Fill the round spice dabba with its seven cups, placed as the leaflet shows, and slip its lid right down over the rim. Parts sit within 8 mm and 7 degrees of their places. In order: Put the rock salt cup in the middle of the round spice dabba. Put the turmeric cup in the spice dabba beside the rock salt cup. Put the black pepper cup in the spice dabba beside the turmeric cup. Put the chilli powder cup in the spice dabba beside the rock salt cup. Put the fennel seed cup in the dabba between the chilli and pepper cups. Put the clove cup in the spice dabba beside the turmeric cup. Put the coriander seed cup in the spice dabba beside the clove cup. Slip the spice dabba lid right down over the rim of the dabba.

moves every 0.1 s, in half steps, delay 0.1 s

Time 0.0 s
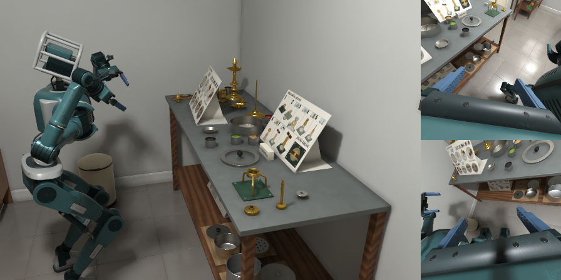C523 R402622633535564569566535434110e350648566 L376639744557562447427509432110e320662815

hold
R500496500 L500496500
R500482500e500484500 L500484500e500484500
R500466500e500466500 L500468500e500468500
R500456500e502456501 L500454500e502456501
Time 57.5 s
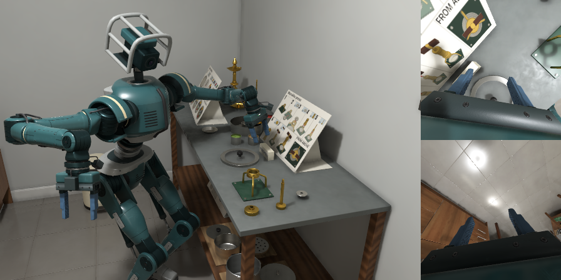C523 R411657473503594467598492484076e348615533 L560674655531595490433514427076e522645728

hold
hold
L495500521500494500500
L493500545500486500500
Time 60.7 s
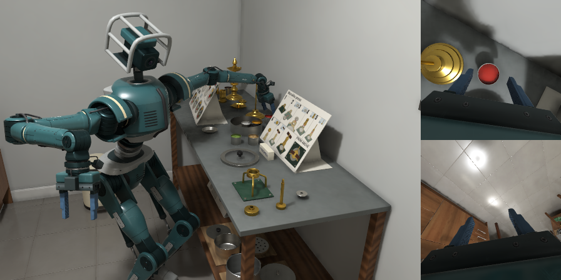C523 R411657473502594467598492484076e348615533 L586687789532593519551500414076e498625754

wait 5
L499500501
hold
hold
hold
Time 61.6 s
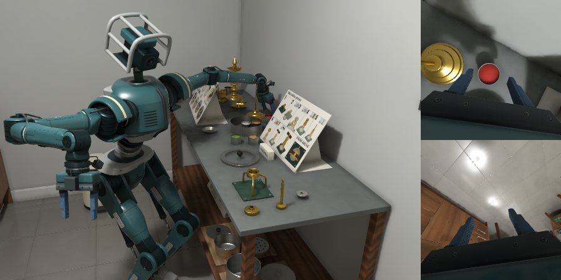C523 R411657473502594467598492484076e348615533 L586687790532593520551500414076e498625754

L504514504
L505528509
L507538507
L506540506500500500493
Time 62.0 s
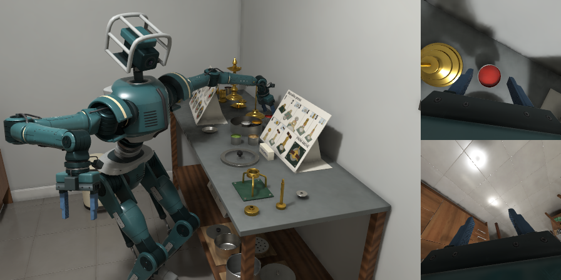C523 R411657473502594467598492484076e348615533 L586691791532593520551500414076e500627753

L501536501
L501526501
L500514500
hold
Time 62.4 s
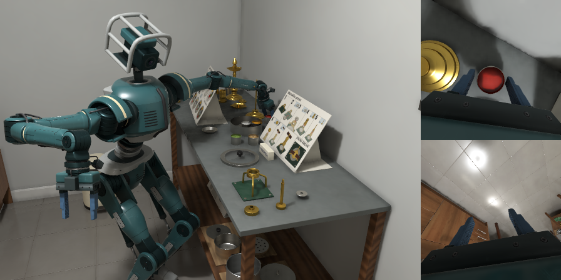C523 R411657473502594467598492484076e348615533 L587698791532593519551500414069e502631752

hold
L500500500500500500482
L500500500
hold
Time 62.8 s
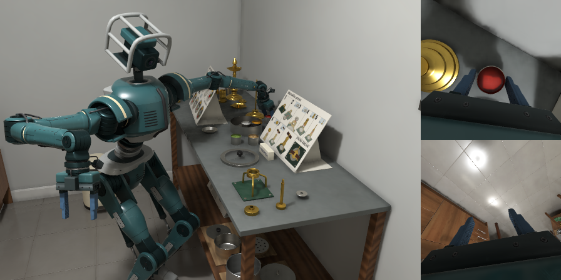C523 R411657473502594467598492484076e348615533 L587698791532593519551500414060e502631752

hold
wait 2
L500480500500500500490
L500458500
L496434498
